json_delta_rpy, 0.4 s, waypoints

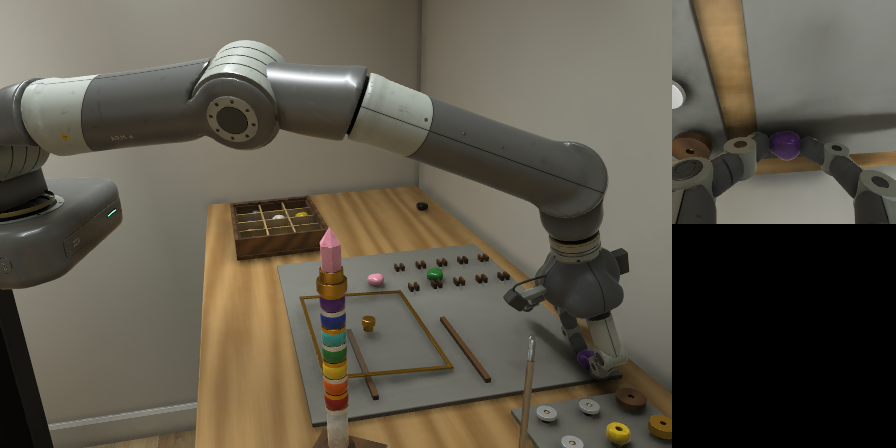R 885 -74 32, 26 13 -96, -16 98 9, 27, tips 0 -26 176, 30 126 156, 0 25 176, -30 126 156. Base. Camera 555 -752 486, -3 94 -35, 100 2 -3

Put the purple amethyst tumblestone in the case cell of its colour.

{"arm": {"position": {"x": -2.9, "y": 4.6, "z": 37.5}, "rotation": {"roll": 0.1, "pitch": 0.0, "yaw": 0.0}, "grip": 0.08, "thumb": {"thumb_x": 0.0, "thumb_y": 8.1, "thumb_z": -2.4}, "index": {"index_x": 0.0, "index_y": -0.4, "index_z": 0.4}, "middle": {"middle_x": 0.0, "middle_y": -9.5, "middle_z": -3.2}, "ring": {"ring_x": 0.0, "ring_y": -0.4, "ring_z": 0.4}}}
